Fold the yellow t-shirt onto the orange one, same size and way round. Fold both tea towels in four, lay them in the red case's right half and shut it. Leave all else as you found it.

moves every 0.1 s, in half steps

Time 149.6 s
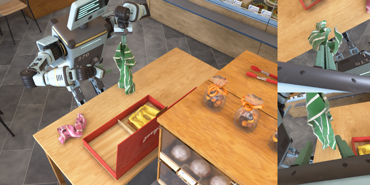C544 R442769582552542575582500443059e337755543 L469747613500600500400500499002e499725677

R508478492500484500500 L490500491498512500500
R508478492500484500500 L490500491500512500500
R506478492500486500497 L490500491500514500500
R506480492500486500500 L490500491500514500500
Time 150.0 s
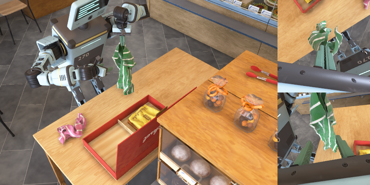C544 R443765580542542580588500453057e344754543 L466747611500600500400500509002e498725674

R508480492500484500500 L492500492500512500500
R508480492500484500500 L492500492500512500500
R508478492500484500500e536484506 L490500491500512500500
R506478492500484500500 L490500491500512500500
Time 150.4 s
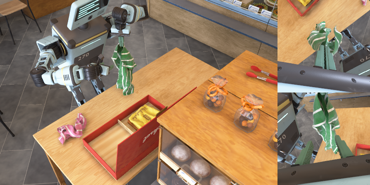C544 R445760578532542585593500464056e352752544 L465747609500600500402500518002e497725672

R506480492500486500500 L490498491500512500500
R504490494
R502496498500498500500 L498500498
hold
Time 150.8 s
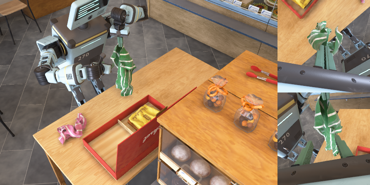C544 R446758577527542587596500470056e357751544 L463747608500600500403500523002e496725670

hold
hold
hold
hold
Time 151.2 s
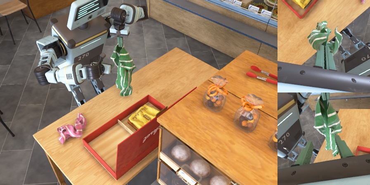C544 R446758577527542587596500470056e357751544 L463747608500600500403500523002e496725670

hold
hold
hold
hold
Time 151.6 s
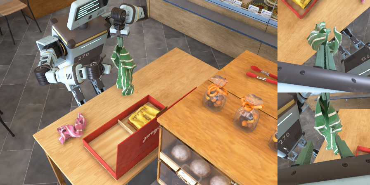C544 R446758577527542587596500470056e357751544 L463747608500600500403500523002e496725670

hold
hold
hold
hold
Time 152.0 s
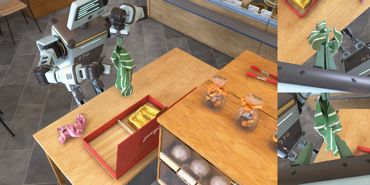C544 R446758577527542587596500470056e357751544 L463747608500600500403500523002e496725671

hold
hold
hold
hold
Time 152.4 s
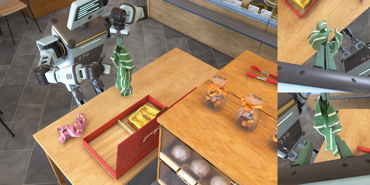C544 R446758577527542587596500470056e357751544 L463747608500600500403500523002e496725671

hold
hold
hold
hold
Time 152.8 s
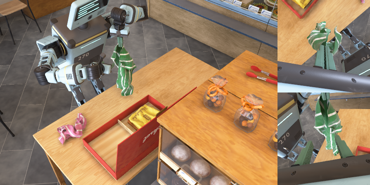C544 R446758577527542587596500470056e357751544 L463747608500600500403500523002e496725670

hold
hold
hold
hold
